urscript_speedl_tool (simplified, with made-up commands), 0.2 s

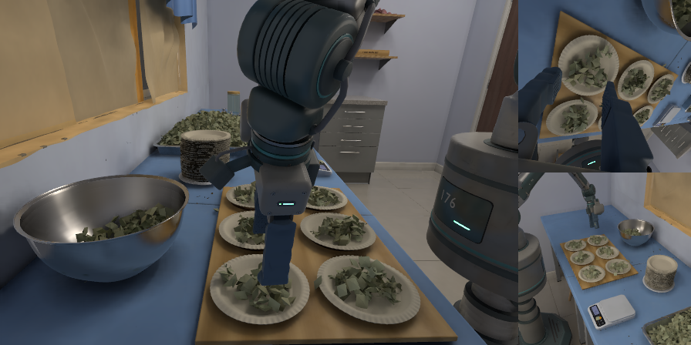R 15 212 360, -6 92 40, -12 -40 91, 65. Base. Camera 342, 1 33 94, 100 -3 0

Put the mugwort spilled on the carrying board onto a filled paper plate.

speedl(in_tool([-0.093, -0.023, -0.182, -0.33, -0.03, 0.04]), a=5)
rq_move(0)
set_base([0.000, 0.000, 0.00])
